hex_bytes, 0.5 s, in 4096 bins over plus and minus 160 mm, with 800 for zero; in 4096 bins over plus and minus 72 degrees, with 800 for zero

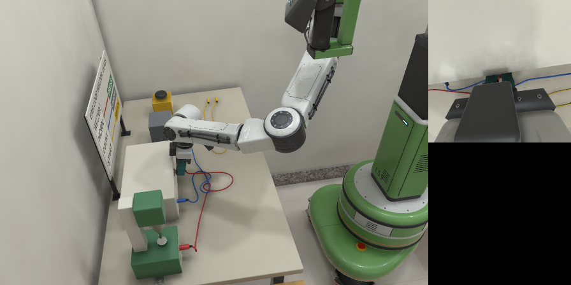R -178 857 864, -22 98 -3, -12 0 99, 14. Base. Camera 910, -4 65 76, 100 7 0

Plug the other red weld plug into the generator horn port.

80D8037FB800800800B1D7FC800801
